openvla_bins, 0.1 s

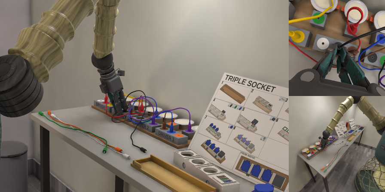R -100 46 2000, 29 85 44, 57 21 -79, 12. Camera 1422, 4 -97 -24

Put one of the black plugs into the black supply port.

128 128 128 128 128 128 63
